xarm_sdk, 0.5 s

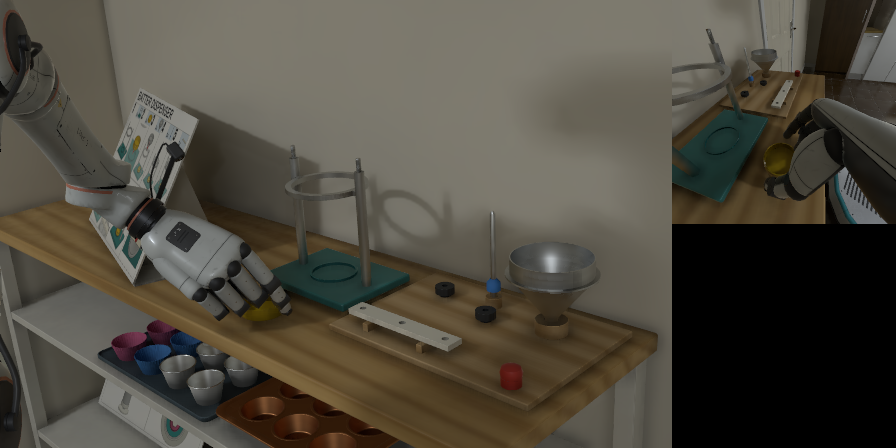R 465 459 29, 53 20 -82, 35 -94 0, 56, tips 21 13 177, 21 119 178, 9 62 105, -14 57 94, -30 55 84. Camera 171 -675 539, 33 88 -33, 92 -37 -8
arm.set_servo_cartesian([464.8, 458.9, 29.2, -179.8, -34.7, 20.2])
arm.set_gripper_position(350)
arm.move_thumb(21.3, 13.2, 176.6)
arm.move_index(21.3, 119.2, 178.0)
arm.move_middle(8.9, 62.0, 105.4)
arm.move_ring(-14.2, 57.1, 93.6)
arm.move_little(-30.3, 55.0, 84.4)

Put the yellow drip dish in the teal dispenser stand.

arm.set_servo_cartesian([464.5, 458.6, 21.4, -179.8, -34.7, 20.2])
arm.set_gripper_position(349)
arm.move_thumb(21.4, 13.7, 176.6)
arm.move_index(21.3, 119.1, 177.9)
arm.move_middle(8.7, 61.5, 105.2)
arm.move_ring(-14.3, 57.3, 93.5)
arm.move_little(-30.0, 55.1, 84.4)
